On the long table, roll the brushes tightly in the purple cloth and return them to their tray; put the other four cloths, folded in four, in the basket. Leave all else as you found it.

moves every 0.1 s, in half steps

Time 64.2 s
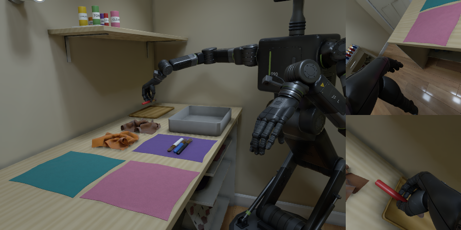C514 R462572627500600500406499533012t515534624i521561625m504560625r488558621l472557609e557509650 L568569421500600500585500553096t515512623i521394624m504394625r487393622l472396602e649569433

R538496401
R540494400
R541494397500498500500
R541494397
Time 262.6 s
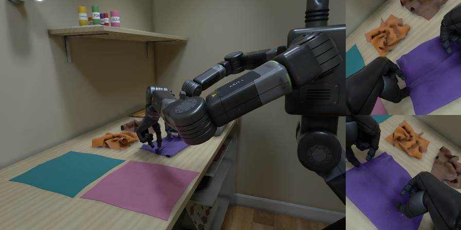C514 R501594521513596474406520526010t515529624i515565626m507544574r490540566l479539559e579517573 L481592491528596498579475444010t515470624i515436626m507456574r490460566l478460559e513544403

R503460497503502501500 L495462504503520507500
R505464491508506503500 L494474502506526508500
R507470486511510504500 L494478502507528510500
R510476483511510506500 L497482503506530513500e495488489
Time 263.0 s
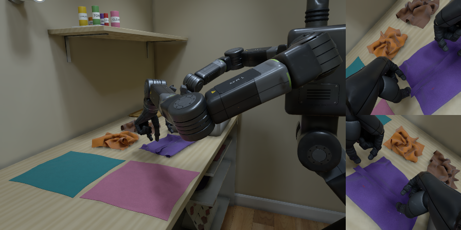C514 R502587520511597478406517531010t515529624i515565626m507544574r490540566l479539559e578512573 L479586491522597496570482431010t515470624i515436626m507456574r490460566l478460559e512542402

R510480483511510506500 L496484506506532513500
R510484483513510505500 L495488504506534513500
R509486481513512505500 L494488502507534512500
R509488481513512505500 L494488502507532512500
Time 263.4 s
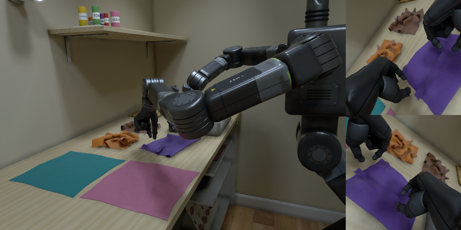C514 R503584517505599486409510539010t515529624i515565626m507544574r490540566l479539559e575510571 L478583492512599496553490416010t515470624i515436626m507456574r490460566l478460559e512540400

R510490483511510506500 L497490503506530513500
R509490485511508506500 L497490503505526511500
R510490487509508505500 L497490503505524511500
R508490488509508505500e484490483 L497490503506524508500
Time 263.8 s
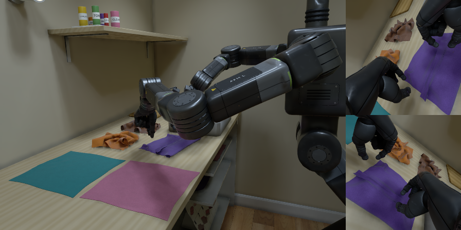C514 R505582514500600493411503546010t515529624i515565626m507544574r490540566l479539559e572509567 L476582493504600499536497407010t515470624i515436626m507456574r490460566l478460559e512540399

R506492489509508505500 L499492503503520507500
L498494501502512506500
hold
R503498501
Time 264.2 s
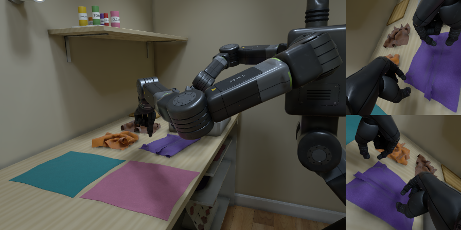C514 R505581513498600497413500549010t515529624i515565626m507544574r490540566l479539559e570508565 L475581493500600500527500404010t515470624i515436626m507456574r490460566l478460559e512540399

hold
hold
Rt500499500i500502500
Rt500490502i500512502m499500511r500499505l500499501
Rt500476502i502526502m498509532r499502527l501497515
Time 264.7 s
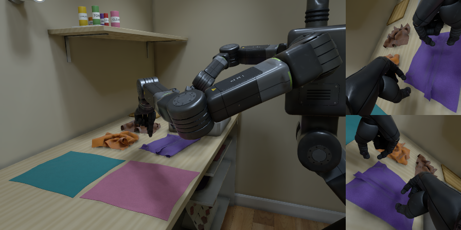C514 R505581513498600497413500549020t515523626i515573627m506543582r490539570l479538560e570508565 L475581493500600500527500404010t515470624i515436626m507456574r490460566l478460559e512540399

Rt500468500i502533499m497537546r496528550l499509538
Rt500470497i504527496m497559536r496557548l493542546
Rt500481497i505515497m499551517r498556526l491562527
Rm501526502r501538505l495550505
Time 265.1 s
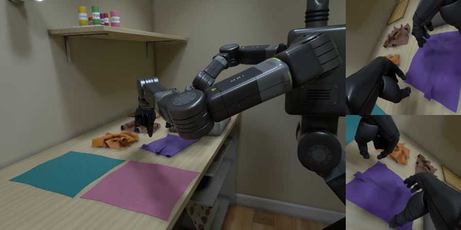C514 R505581513498600497413500549094t515491624i519602625m503597626r486589624l473576610e570508565 L475581493500600500527500404010t515470624i515436626m507456574r490460566l478460559e512540399

Rt500497499m501509499r501518498l499527493
hold
R503500497i500501500m500502500r500504499l500505497 L504500505500504500500t500506500i500495500
R503502492499502498500 L507502510500508500500t500510500i500490500
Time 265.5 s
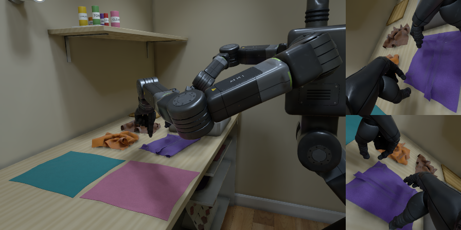C514 R505581512498600497413500549096t515488623i521606624m504606625r487607622l472604602e570508565 L476581494500600500525500403014t515473624i515433626m507456574r490460566l478460559e512540399

R506504489498502496500 L507502517500512500500
R505504487497502497500 L509502520500516500500
R505504487497502499500 L510502522500516500500
R504506485497502499500 L510502522500518500500
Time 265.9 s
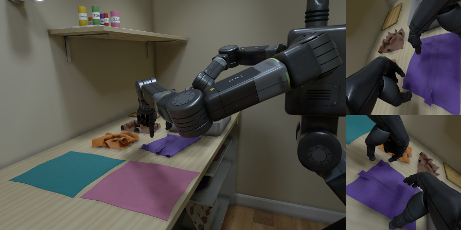C514 R506583510500600495414502550096t515488623i521605625m504606625r487607622l472604602e569509564 L477582498500600500515500401025t515480624i515426626m507456574r490460566l478460559e511540403

R504506485498502496500 L510502524500518500500
R505506482498502496500 L510504524500520500500
R505506482497502497500 L511506526500520500500
R505508482497504497500 L509506526500520500500
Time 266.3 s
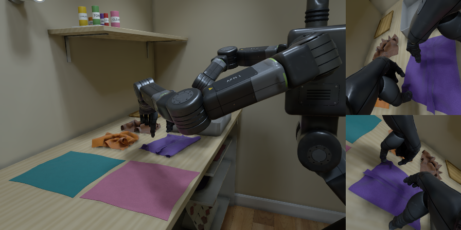C514 R506584507502600494414505551096t515488623i521605625m504606625r487607622l472604602e567511562 L478583502500600500503500400025t515480624i515426626m507456574r490460566l478460559e511540409

R507508482497504497500 L511504530500522500500
R506508480497502497500 L511504530501524502500
R505510482497502497500 L513504529501524502500
R506512484498502496500 L512506528500522500500
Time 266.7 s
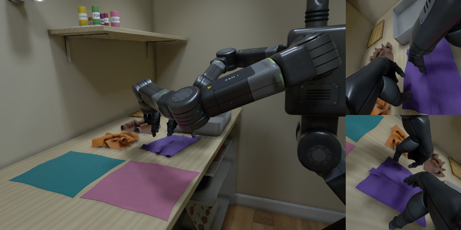C514 R507587502504599491416509553096t515488623i521605625m504606625r487607622l472604602e565513559 L481585509500600500484500401025t515480624i515426626m507456574r490460566l478460559e512540417

R505514487498502496500 L512510528500522500500
R504516489e493506490 L512514528500520500500
R503516492497502499500 L514516527498520501500
R503516497 L515518524498518501500
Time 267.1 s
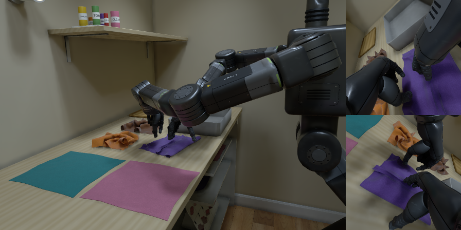C514 R508590500506599490417511554096t515488623i521605625m504606625r487607622l472604602e564514557 L483588515500600499470499404025t515480624i515426626m507456574r490460566l478460559e513540426

R504516498 L516526521498516501500
R504516498 L514532518498514501500
R502512499 L510536513499510503500
R502512499 L507538506
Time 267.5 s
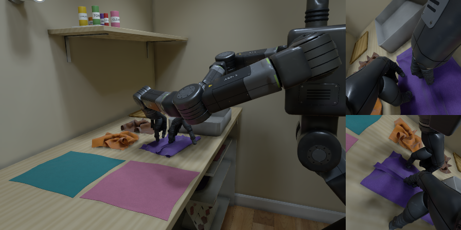C514 R508594500506599489416511554096t515488623i521605625m504606625r487607622l472604602e564517557 L485595518499600498462498407025t515480624i515426626m507456574r490460566l478460559e515541434

R502508499 L503532501500502500500
hold
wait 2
L502502499
hold
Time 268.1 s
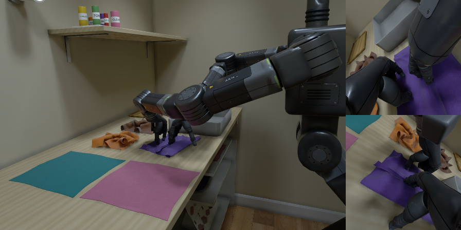C514 R508595500506599489417511554096t515488623i521605625m504606625r487607622l472604602e564518557 L485598519500600499461499408024t515480624i515427625m507456574r490460566l478460559e517542435

Li499499500
L501502497
hold
Li499498500
hold
hold
Li500498501
hold
hold
hold
Li499497500
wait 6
